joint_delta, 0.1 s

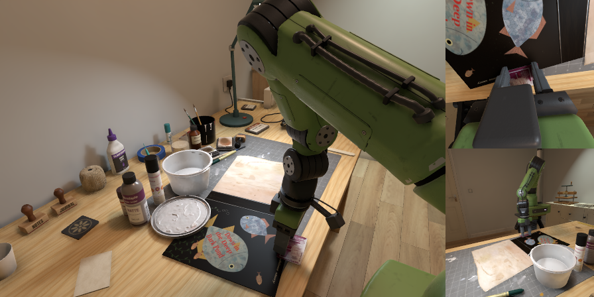R joints 17 61 -36 125 -35 -6 -39, 298 -197 19, 12 0 -99, 3 -100 0, 48. Torso joints 224. Camera 155 232 499, 52 -72 -46, -83 -56 -6

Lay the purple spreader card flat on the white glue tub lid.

R496488496504505516502540
